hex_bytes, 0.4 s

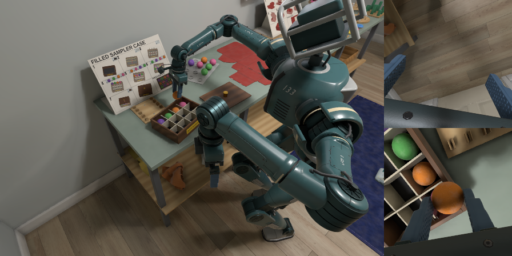R -105 734 983, -13 99 -8, -50 1 87, 42. L 34 574 412, 0 100 0, 8 0 -100, 110. Base. Camera 842, -3 71 70, 100 4 0

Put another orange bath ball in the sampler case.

B4445689685A6F0585AA1800800800800800800000800800800
